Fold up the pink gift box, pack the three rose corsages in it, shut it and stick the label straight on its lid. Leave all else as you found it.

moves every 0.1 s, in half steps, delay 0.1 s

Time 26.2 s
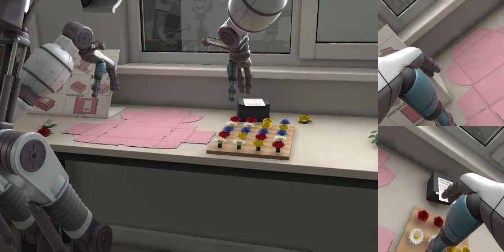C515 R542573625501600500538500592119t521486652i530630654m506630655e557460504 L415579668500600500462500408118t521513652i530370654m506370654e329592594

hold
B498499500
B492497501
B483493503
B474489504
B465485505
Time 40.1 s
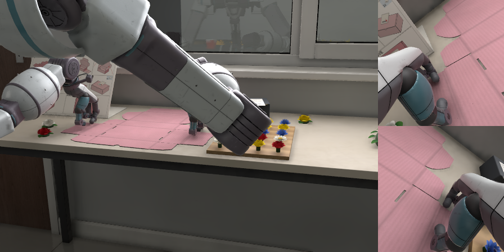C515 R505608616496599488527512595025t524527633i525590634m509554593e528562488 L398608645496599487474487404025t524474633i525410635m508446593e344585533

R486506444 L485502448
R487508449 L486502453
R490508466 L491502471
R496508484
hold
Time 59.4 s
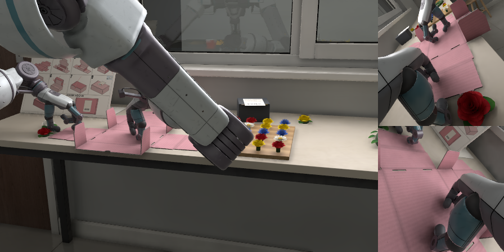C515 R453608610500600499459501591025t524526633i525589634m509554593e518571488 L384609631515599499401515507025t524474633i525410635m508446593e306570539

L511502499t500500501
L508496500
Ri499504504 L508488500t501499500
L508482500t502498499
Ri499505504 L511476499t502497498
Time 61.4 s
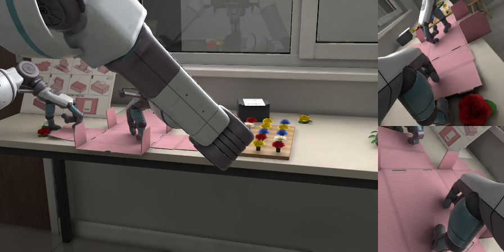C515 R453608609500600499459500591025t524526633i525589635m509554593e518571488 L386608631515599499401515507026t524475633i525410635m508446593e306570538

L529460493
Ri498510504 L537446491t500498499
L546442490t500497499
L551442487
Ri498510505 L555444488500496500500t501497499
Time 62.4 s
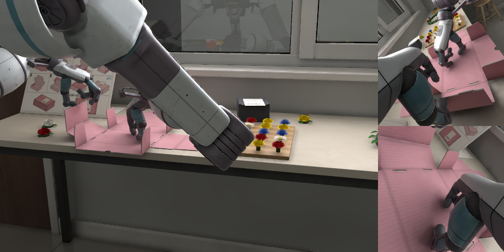C515 R453608609500600499459500591026t524526633i525590635m509554593e518571488 L405584626515599501401515497025t525473633i525410635m508446593e311568543

L538484498500480500500
R498522499495500497500 L538490498500480500500t500499500
L540492498500478500500
L540494496500478500500t500500501
L552498493501474498500
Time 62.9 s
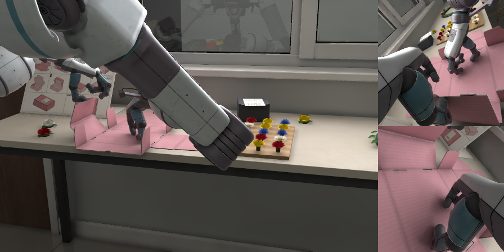C515 R453608609500600499459501591026t524526633i525590635m509554593e518571488 L413580625515599503403515481024t524473633i525410635m508446593e313570542

L558506493501470498500
L551512495500472500500
Ri498511506 L532510498500482500500
L498504501500504500500t500501500
L466498503500524500500
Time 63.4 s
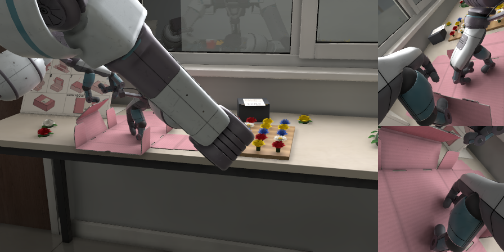C515 R453608609500600499459501591026t524526633i525590635m509554593e518571488 L425580623514599506410515460024t524473634i525410635m508446593e319574540

L439494511500532500500t500501500
L430498514500534500500
Ri498511505 L424500521501534498500
L422500523498534499500
L422492523498532499500
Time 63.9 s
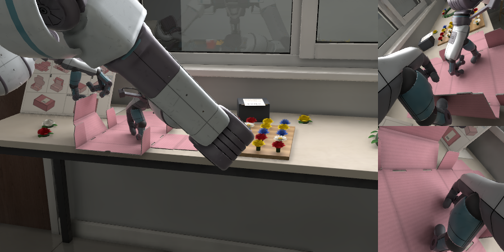C515 R453608609500600499459501591026t524526633i525590635m509554593e518571488 L409578625516599503402516487025t524474634i525410635m508446593e310567543

L426478522498528501500
L446464517498518501500
Ri498512505 L468458512498510501500
L488472507
hold
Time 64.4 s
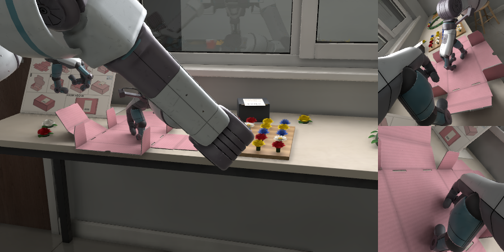C515 R453608609500600499459501591026t524526633i525590635m509554593e518571488 L395570628516599500401516504025t524474633i525410635m508446593e306560547

hold
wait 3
L501506504
L500508506
hold
L500504506
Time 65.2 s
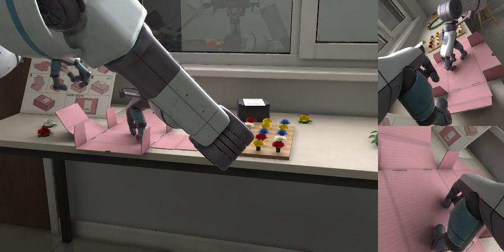C515 R453608609500600499459501591026t524526633i525590635m509554593e518571488 L395570629515599499401515504025t524474633i525410635m508446593e306560547

hold
Ri498512504
R498518499 L501502502500498500500t500502500i499498500
R500496500i498513504 L511492497499492504500t498505505i498494505
R506470500497496497500 L523484490500482508500t498508511i498493510
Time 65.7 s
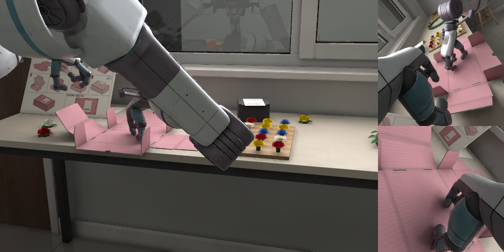C515 R453608609500600499459501591026t524526633i524592635m509554593e518571488 L395570629515599500401515503027t524475634i525409635m508446593e306560547

R529446499502488501500i499508503 L538492483498474514500t496509515i497490515
R555430496507480504500i501494498 L548506476498468516500t499508513i499494513
R574432493511474507500i502489496 L556514469498466516500t502509509i499491509
R583436493512472509500i502490496 L560522468498464516500t502506504i500494504
R584440496511470511500 L566536470499464512500t502503501
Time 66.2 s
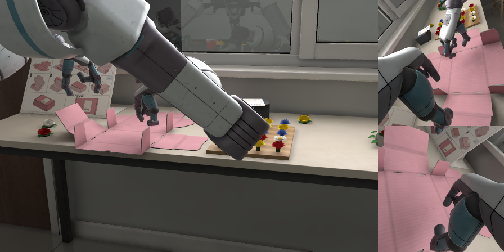C515 R464593608498600504445495584028t524526633i524594636m509554593e527565486 L406570623502600500402502478049t522489652i521394654m508446593e308561548

R580444496511472511500i500498500 L573548468499466510500t500502500
R568452495510476509500i500499500 L578560465499468504500t500502500
R551464495507482506500 L580568465499472502500t498502500
R528480497503490503500 L574576470500474500500
L562578475502478501500
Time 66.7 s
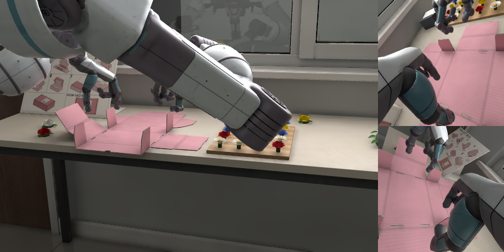C515 R481581607489599512430484569026t524526633i525591635m509554593e538557480 L426586614496600498414496449053t522492653i521392655m508446593e320571543

L537582485
L516580494502496499500
L502568501
L501554498
L500536500500500500500
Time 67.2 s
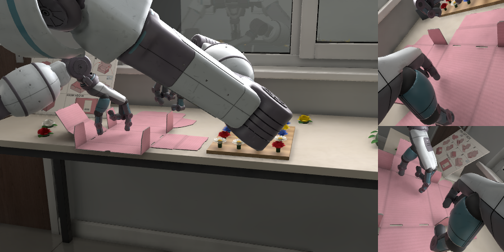C515 R481581607489599511430484569026t524526633i525591635m509554593e538557480 L431604612497600498417496444053t521492653i521392655m508446593e323578536

L500528500
L498524499
hold
R501504504 Li501498500
hold
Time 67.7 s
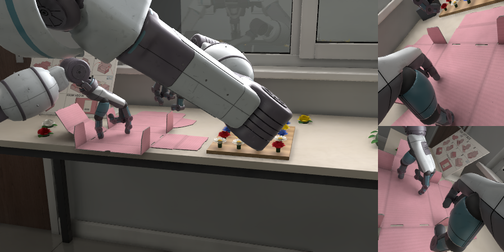C515 R481581607489599511430484569026t524526633i525591635m509554593e537557480 L432605612500600500417500444052t521492653i521393654m508446593e322579535

hold
hold
R501502504
R503504505 Li501497501
Lt500500501
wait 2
Li500496500
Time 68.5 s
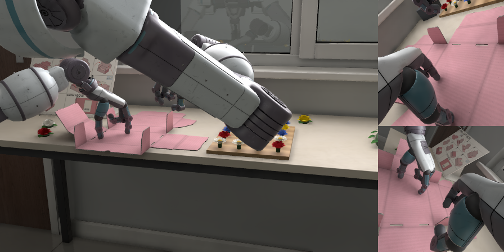C515 R481581607489599511430484569026t524526633i525591635m509554593e537557480 L432605612500600500417500444052t521492654i521393655m508446593e322580535

Rt500499502i500502503m500500502
Rt501493511i499510513m499502516 Lt500500499
Rt501478519i501525519m498519543
Rt500468517i503533514m497556556 Li501495499
Rt498469507i506526504m498570542
Rt497482499m499555517
